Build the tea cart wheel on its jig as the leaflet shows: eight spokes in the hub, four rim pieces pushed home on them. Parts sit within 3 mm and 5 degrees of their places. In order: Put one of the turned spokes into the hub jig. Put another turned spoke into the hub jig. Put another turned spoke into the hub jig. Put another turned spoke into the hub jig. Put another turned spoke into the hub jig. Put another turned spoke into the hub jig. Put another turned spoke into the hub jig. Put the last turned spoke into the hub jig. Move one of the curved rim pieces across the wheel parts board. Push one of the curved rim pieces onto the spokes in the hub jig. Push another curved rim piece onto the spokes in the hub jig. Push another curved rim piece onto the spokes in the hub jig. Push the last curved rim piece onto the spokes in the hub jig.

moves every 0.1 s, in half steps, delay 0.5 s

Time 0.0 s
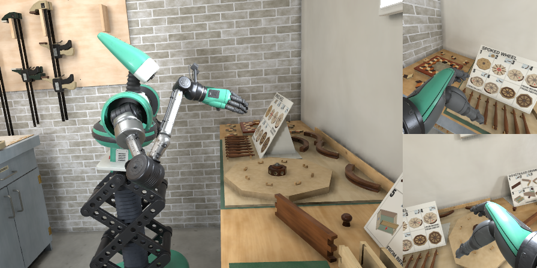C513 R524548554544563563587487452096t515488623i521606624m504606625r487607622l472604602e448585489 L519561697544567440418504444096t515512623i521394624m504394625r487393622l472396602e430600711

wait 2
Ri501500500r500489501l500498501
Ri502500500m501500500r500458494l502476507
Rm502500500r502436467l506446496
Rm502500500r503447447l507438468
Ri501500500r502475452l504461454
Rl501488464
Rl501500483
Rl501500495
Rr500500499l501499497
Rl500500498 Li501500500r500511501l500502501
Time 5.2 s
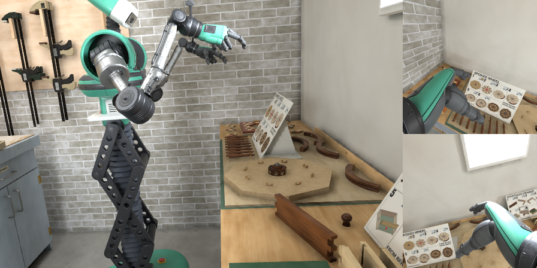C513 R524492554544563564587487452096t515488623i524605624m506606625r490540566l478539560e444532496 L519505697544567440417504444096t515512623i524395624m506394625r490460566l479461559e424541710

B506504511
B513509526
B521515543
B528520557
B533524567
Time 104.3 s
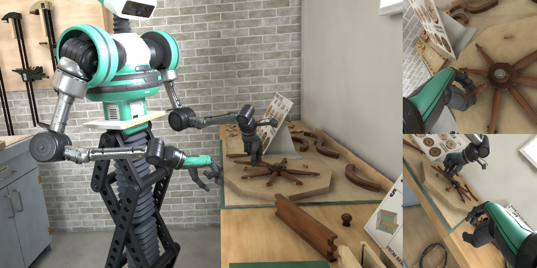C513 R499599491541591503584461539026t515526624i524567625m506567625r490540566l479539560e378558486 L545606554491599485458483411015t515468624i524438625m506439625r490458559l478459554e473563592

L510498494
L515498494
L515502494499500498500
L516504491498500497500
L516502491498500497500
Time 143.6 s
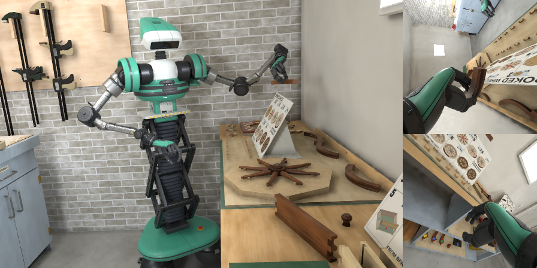C513 R457622629534591477590461479026t515526624i524567625m506567625r490540566l479539560e343566672 L599535665537574443584500554018t515469624i524436625m506437625r490458556l478458551e556550747

L422578478509512495500
L426580476509512495500
L429584477508512498500
L433586476506512499500
L439588478504512502500
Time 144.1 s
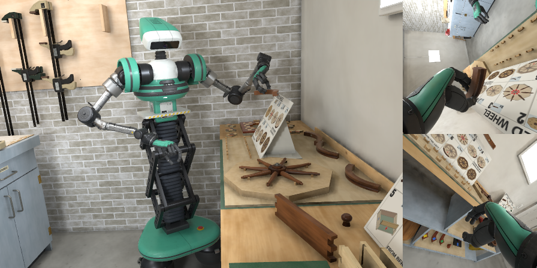C513 R457622629534591477590461479026t515526624i524567625m506567625r490540566l479539560e343566672 L575549659538573443587493548018t515469624i524436625m506437625r490458556l478458551e547563751

L440590480503512505500
L443594482501514509500e459532505
L445596485499516510500e456532505
L449596488496516514500
L455594494496514516500
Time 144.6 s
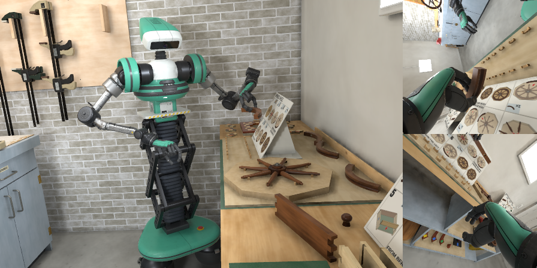C513 R457622629534591477590461479026t515526624i524567625m506567625r490540566l479539560e343566672 L556571653535576445591487539018t515469624i524437625m506437625r490458556l478458551e539570754

L464586498496512516500
L472578500496510514500
L484562500498506508500
L491546501
L497530499
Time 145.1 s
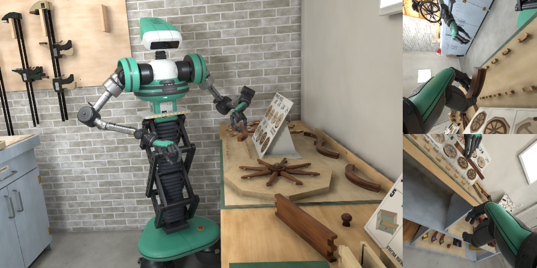C513 R457622629534591477590461479026t515526624i524567625m506567625r490540566l479539560e343566672 L543593649522578442596494528018t515469624i524437625m506437625r490458556l478458551e530576755

L500518500500500500500
L500510500
L500506500
hold
hold
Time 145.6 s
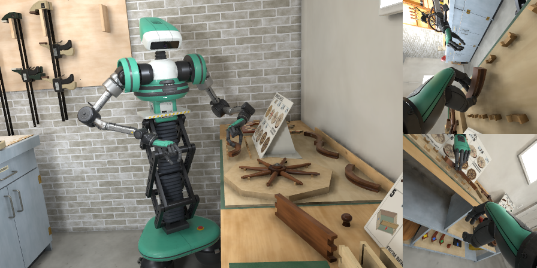C513 R457622629534591477590461479026t515526624i524567625m506567625r490540566l479539560e343566672 L536613648510578438598504521018t515469624i524437625m506437625r490458556l478458551e524580756

hold
hold
hold
Lt501486496i498508498m500508496
L500500500t500499500i500501500m500501500
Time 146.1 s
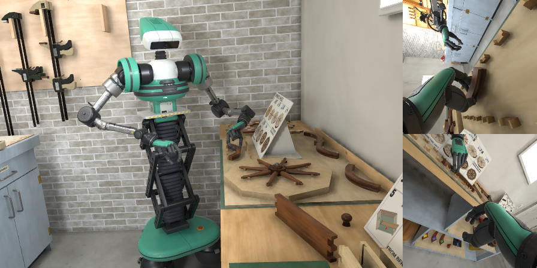C513 R457622629534591477590461479026t515526624i524567625m506567625r490540566l479539560e343566672 L536615648510578439598504521018t515469624i524437625m506437625r490458556l478458551e524580756

Lt500501500i500499500m500499500
Lt500501500i501498500m500499500
Lt500501500i500498500m500498500
Lt500502500i500497500m500498500
Lt500506500i500495500m500494500r500502502l500501501
Li500496500r500502506l500502505
Lt500504500r500500505l500501504
Lt500501500m500499500r500500504l501502504
Lr500500502l501501504
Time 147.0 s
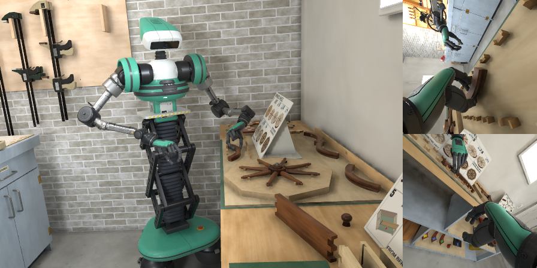C513 R457622629534591477590461479026t515526624i524567625m506567625r490540566l479539560e343566672 L536615648510578439598504521023t515472624i524434625m507435626r490458556l478458551e524580756

Lr500500502l501501504
L500494500r500500502l500499503
L500486500r500500502l500500502
L502476503501500502500r500500502
L502466508499496503500r500500502
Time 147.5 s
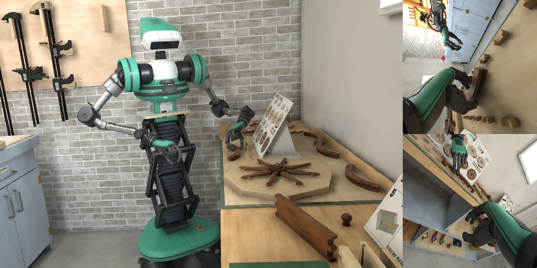C513 R457622629534591477590461479026t515526624i524567625m506567625r490540566l479539560e343566672 L536615648510578439598504521033t515477624i524430625m507429626r490459561l478460555e524580756

L506460518499490505500
L508458530498482508500r500501501e484500532
L513460543499476510500e473500546
L516468555498470513500e460500555
L518474563497466515500
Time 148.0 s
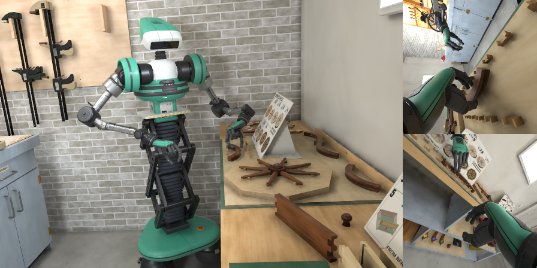C513 R457622629534591477590461479026t515526624i524567625m506567625r490540566l479539560e343566672 L536612649510579439598505521033t515477624i524430625m507429626r490459565l478461560e524580757

L519480565497464515500
L522480566497464515500
L523480568497464515500
L527482570499464514500
L528484572499464514500
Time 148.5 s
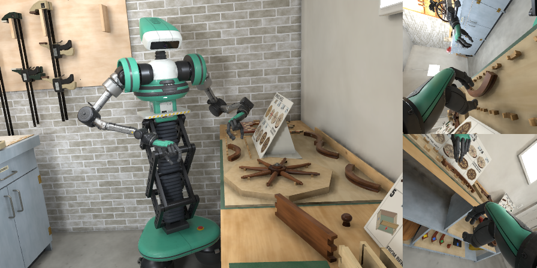C513 R457622629534591477590461479026t515526624i524567625m506567625r490540566l479539560e343566672 L539602659515578440591514540033t515477624i524430625m507429626r490460566l478461560e517579769

L528484572497464515500
L531484572497464515500
L533486573497462515500e445482529
L535488572497462515500e461466544
L537488571497464515500e476454553
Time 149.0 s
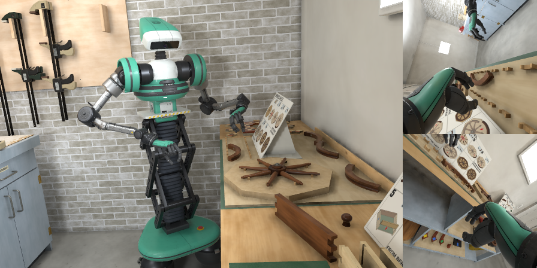C513 R457622629534591477590461479026t515526624i524567625m506567625r490540566l479539560e343566672 L546597677523580444570526566033t515477624i524430625m507429626r490460566l478461560e501577782

L539488572497466515500e477458544
L542488573497464515500
L546490571497464515500
L546492568497464515500
L549492564496464516500
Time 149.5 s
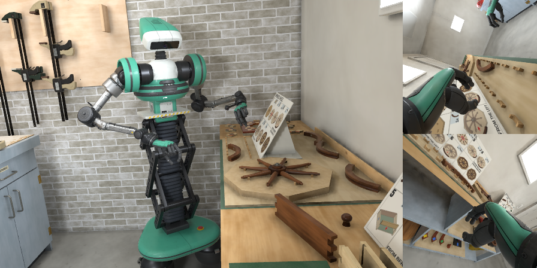C513 R457622629534591477590461479026t515526624i524567625m506567625r490540566l479539560e343566672 L553594694528582450544535583033t515477624i524430625m507429626r490460566l478461560e490573789

L552492562496464516500
L555492558495464515500
L556492553496464514500
L560494548496462514500
L562494543497462515500
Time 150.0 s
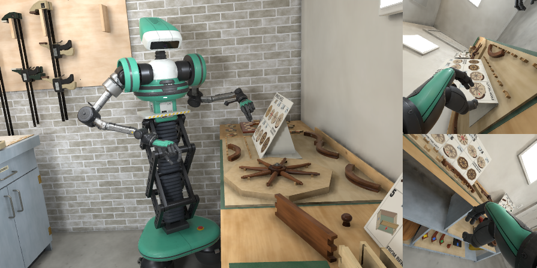C513 R457622629534591477590461479026t515526624i524567625m506567625r490540566l479539560e343566672 L565591713531585457511542590033t515477624i524430625m507429626r490460566l478461560e483566795

L563494537495464515500
L563496533495464515500
L564498527496464516500
L566498522496464516500e541506495
L567498516496466516500
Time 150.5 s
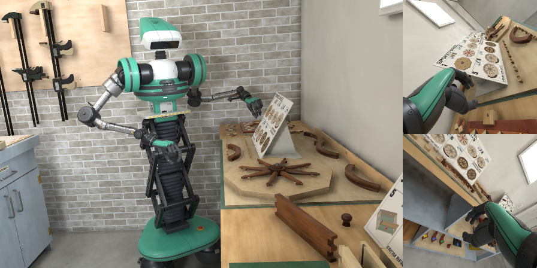C513 R457622629534591477590461479026t515526624i524567625m506567625r490540566l479539560e343566672 L580589729531588464472545585033t515477624i524430625m507429626r490460566l478461560e484566796

L566502510497466518500
L565502504497466518500
L563504498495466519500
L560506493494466522500
L557508487494468522500
